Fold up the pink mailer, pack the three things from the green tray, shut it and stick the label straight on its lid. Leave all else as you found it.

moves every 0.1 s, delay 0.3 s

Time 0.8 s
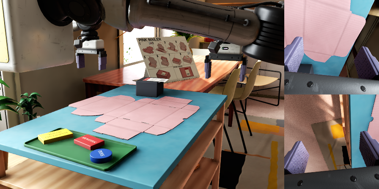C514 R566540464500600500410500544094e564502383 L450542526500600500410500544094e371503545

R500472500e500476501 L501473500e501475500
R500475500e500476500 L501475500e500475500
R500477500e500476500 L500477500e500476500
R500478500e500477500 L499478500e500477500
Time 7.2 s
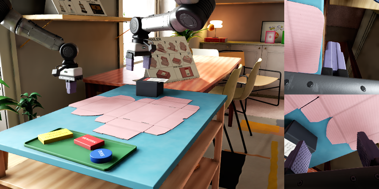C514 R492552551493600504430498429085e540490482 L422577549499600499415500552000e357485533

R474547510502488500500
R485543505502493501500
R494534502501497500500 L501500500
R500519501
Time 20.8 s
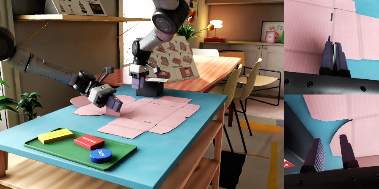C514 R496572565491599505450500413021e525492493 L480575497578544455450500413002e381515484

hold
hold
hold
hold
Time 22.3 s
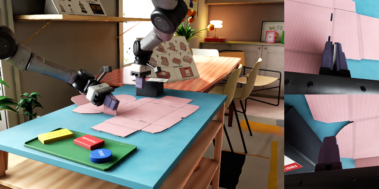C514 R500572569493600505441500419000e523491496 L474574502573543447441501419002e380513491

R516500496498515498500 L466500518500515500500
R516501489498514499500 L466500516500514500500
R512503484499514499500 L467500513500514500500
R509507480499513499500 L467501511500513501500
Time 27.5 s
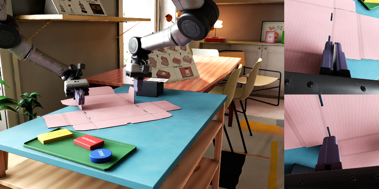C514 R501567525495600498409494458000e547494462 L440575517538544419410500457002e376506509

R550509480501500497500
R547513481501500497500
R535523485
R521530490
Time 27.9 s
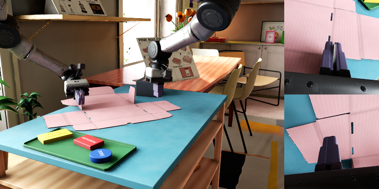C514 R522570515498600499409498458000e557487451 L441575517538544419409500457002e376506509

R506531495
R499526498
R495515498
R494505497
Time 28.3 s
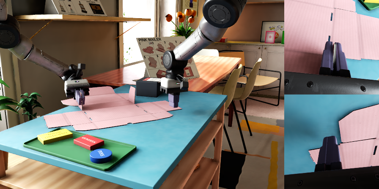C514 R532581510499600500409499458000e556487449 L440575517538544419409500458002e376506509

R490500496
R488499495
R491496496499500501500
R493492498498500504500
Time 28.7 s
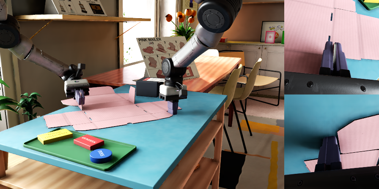C514 R530585509500600500409500458000e554490449 L441575517538544419409500458002e376506509

R494490500497500509500
R493489499495500512500
R491487498496499511500
R489485497497499507500
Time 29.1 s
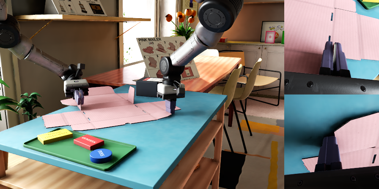C514 R528582508495600497409495458000e555488448 L440575517537544418409499458003e375506510

R483485494498500504500
R478486492
R471488488500499501500
R466493485500499500500
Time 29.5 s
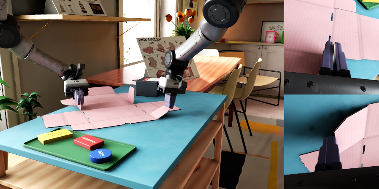C514 R526576507486599493410484459000e558485448 L440575518537544418409499458003e375506510

R471495486501500499500
R476497489501500498500
R477503489
R477510489
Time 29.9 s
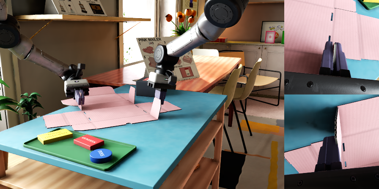C514 R514572502486599494410485459000e558486445 L440575517538544418409500458003e376506509

R480516490
R484519492e489511502
R489520495
R493519497
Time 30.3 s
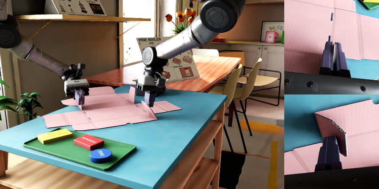C514 R505576498488599494410486458000e554490443 L440575517538544418409500458002e376506509

R497512498
hold
hold
R499489499501500499500
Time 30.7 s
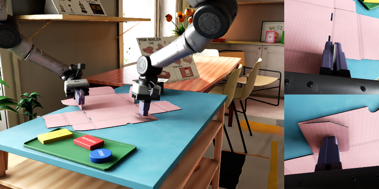C514 R502583496487599494410486458000e550494444 L440575517538544418409500458002e376506509

R496476497501500498500
R488465493501500498500
R476464489501500498500
R462476483501500498500
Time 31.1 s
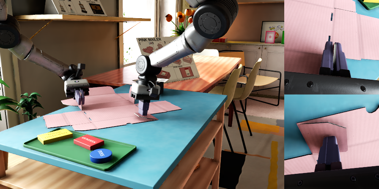C514 R501578496489599495410488458000e552492443 L440575517538544418409500458002e376506509

R452491478501500497500
R447501476
R447503476501500498500
R449503476501500497500
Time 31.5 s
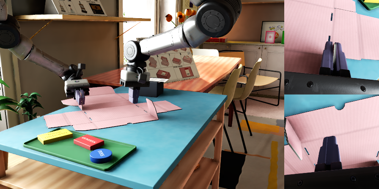C514 R487568489492600497410492458000e549495441 L441575517538544419409500458002e376506509

R448503476501500497500
R448503477501500498500
R448504476501500498500e460520495
R449506476501501498500e459518495
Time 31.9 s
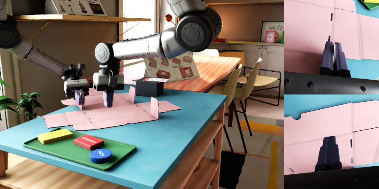C514 R466569480496600498409496458000e535505438 L441575517538544419409500458002e376506509

R452509478501501498500
R464519484501500498500
R479530490
R493532496
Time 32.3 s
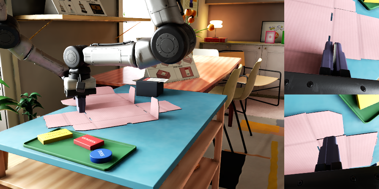C514 R444572470499600500409499459000e518513435 L440575517538544419409500458002e375506509

R500526499
R503514502
R505505503
R508500504
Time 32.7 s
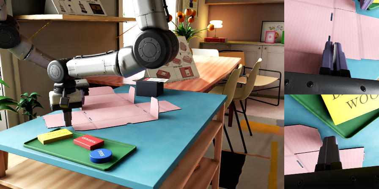C514 R439584467500600500409500458000e510515435 L440575517538544419409500458002e375506509

R511499505
R508496504501500498500
R504492503502500496500
R502490502504500492500
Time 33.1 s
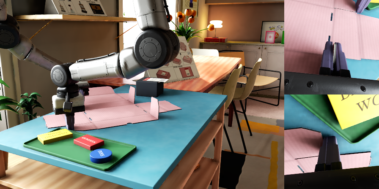C514 R442585469500600500409500458000e512514435 L441575518539544419410501457002e375506509

R503489502505500489500
R505487503505500490500
R508486504503500494500
R514485507e511497505
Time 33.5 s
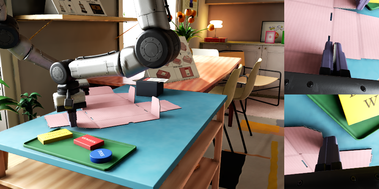C514 R443581469510599504410511459000e511515435 L441575518540544420410501456003e375506509

R519485509
R524487512
R528491514500501500500
R531496515500501501500
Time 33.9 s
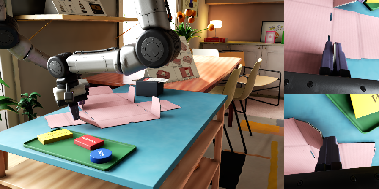C514 R447575471514599507410516459000e514514436 L441575518541544420411501455003e375506509

R527498512499500502500
R523504510
R521510510
R520516509
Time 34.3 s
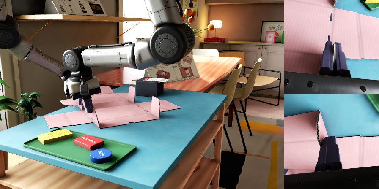C514 R459572476513599506410514459000e524510437 L441575518539544419410501457003e375506509

R517519508
R512520505
R507519503
R503512501
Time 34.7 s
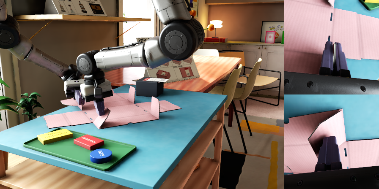C514 R467578480513599506410514459000e528508438 L441575517539544419410500457003e375506509

hold
R500501500
hold
L499500500500501500500
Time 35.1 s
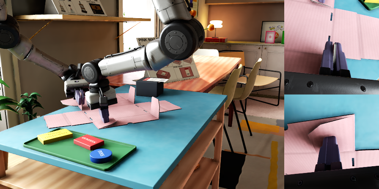C514 R469583481512599506410514459000e528509438 L441575517539544419410500457002e375506509

hold
R500499500
R501490500e505498503
R503479500500502500500
R510468500501514502500
R518464500501527503500
R533473499502535504500
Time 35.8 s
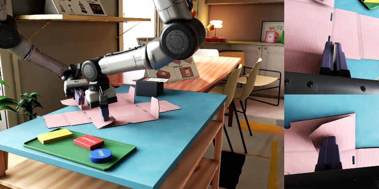C514 R469579481513599506410514459000e530508439 L440575517538544419410500457002e375506509

R544486498502537504500
R551496497501537503500
R551500498501536503500e525478478
R550503500501536503500
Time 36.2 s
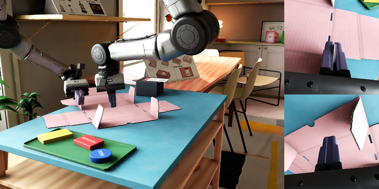C514 R481568481509600503400509503000e538502429 L440575517538544419409500458002e375506509

R551505502500536503500
R548509508500537502500
R542512514500536502500
R532512516500536502500
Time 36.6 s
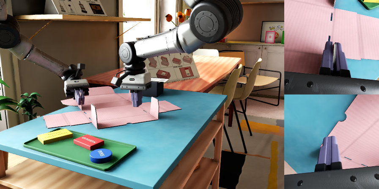C514 R502569480505600500415505553000e547494420 L440575517538544419409500458002e376506509

R523510513499534502500
R512506507499522501500
hold
hold
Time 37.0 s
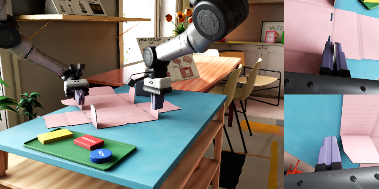C514 R517573486502600497452503588000e546494418 L440575517538544419409500458002e376506509

R500500500
R500500501
R499500507
R498499513500499500500
R495493515 L500500500
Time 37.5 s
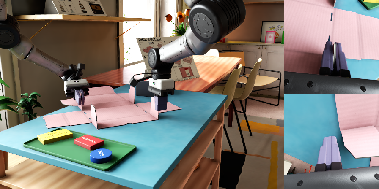C514 R518574487501600497459503591000e545495418 L440575517538544419409500458002e376506509

R493486514e501502511
R491484516e501503512
R490485519e498505514
R487487521
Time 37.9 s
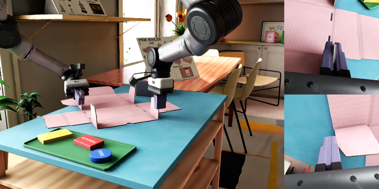C514 R517572491501600497458504591000e544497422 L440575518539544419410500457002e375506509

R486490523
R485494524
R485497525 L501500496501504500500
R486501523 L502500495505504502500e495498502
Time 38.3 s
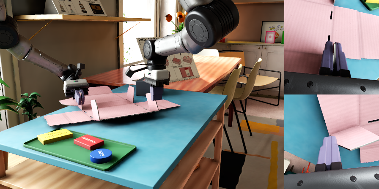C514 R513566498502600496458504591000e543499429 L440575518541544420411500455003e374506509

R488504522 L502501493510504505500
R490506518 L503501492514504507500
R492508515 L503501491516504508500
R494509510 L503502490517504508500
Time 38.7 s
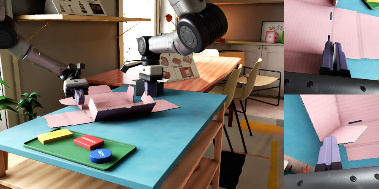C514 R508565508501600497458504591000e538503437 L440575518539549422411500455003e370506509

R496509507 L503502490518504509500
R498508502 L503503490518504509500
R500507499 L503504490518504510500
L503504491518503510500
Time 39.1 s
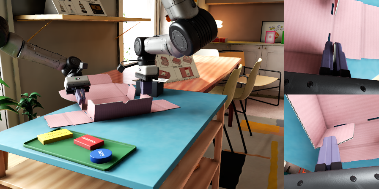C514 R505567515501600497458503591000e534505442 L442575515533570436411501455003e363506507

L503505491518503510500
L502505492519503511500
L502506492519502511500
L502506493518502511500
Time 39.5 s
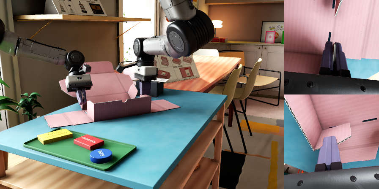C514 R504567516501600498458502591000e534505442 L443576513523587457410502456003e361506507

L501507493518502510500
L500508495517502510500
L500508496515501509500e513503498
L499507497509501506500
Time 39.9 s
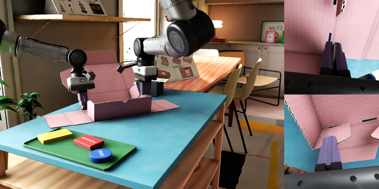C514 R504567516501600498458502591000e534505442 L444578511510598482410502457003e363508505

hold
hold
R499506497 L498504499499500502540
R498507499 L498505499499500502540
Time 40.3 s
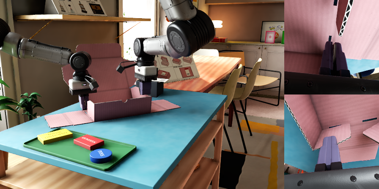C514 R504567516501600498458502591000e534506442 L444580510502600501409502458002e366508504

R497507500 L498505499499501501540
R497506501 L498505499500501501540
R497506501 L501505498500498501540
R497505501 L504505497499496501540
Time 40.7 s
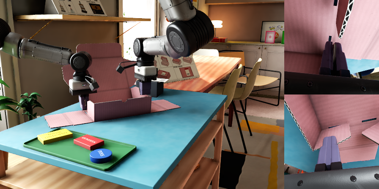C514 R504567517501600498458502591000e533506443 L444580510501600501410501457003e366508504

L505506493499497501532
L505507490
L505508487
L505509486
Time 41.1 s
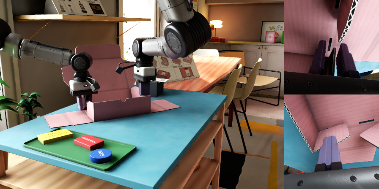C514 R503568518501600497458503591000e532507445 L446580509501600500411501454032e368509503

L504510487
L503510490
L500508495
L498506499
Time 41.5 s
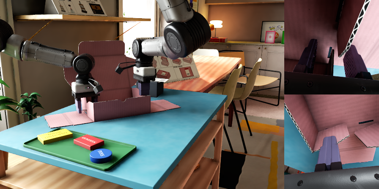C514 R503568518501600497458503591000e532507445 L448582505500600501411501454050e371510500

hold
hold
L498505499499500500460
L499505497499500500460
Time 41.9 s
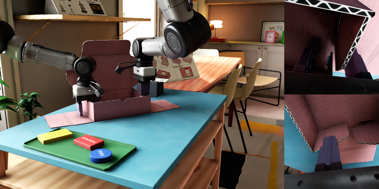C514 R503568518501600497458503591000e532507445 L449583503500600501411501454050e372511499

L499504497499500500460
hold
hold
L498503500499499500460
L498503500499500500466
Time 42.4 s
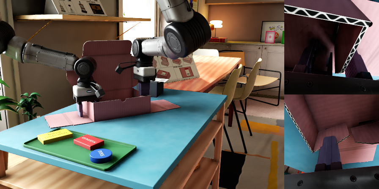C514 R503568518501600497458503591000e532507445 L450584502500600501411501454047e372511498

hold
hold
hold
hold
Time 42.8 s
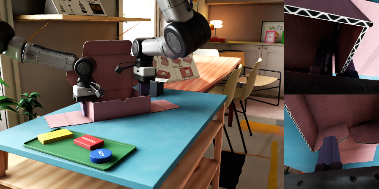C514 R503568518501600497458503591000e532507445 L450584502500600501411500454011e372511498

hold
R503494502500500500540
R509486505500498500540
R523484512500487500540 L498503503500503500500
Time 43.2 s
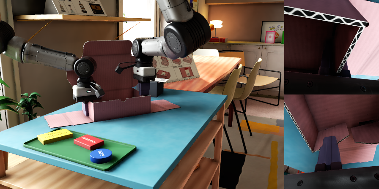C514 R503568518501600497458503591000e532507445 L449584502500600501411500454003e372511498

R536488515500475501540 L498503505500507500500
R546494514500470502533 L498503508500510500500
R551500509500470502500 L499503510500512500500e500494513
R554506502501470501500 L499503510500513499500
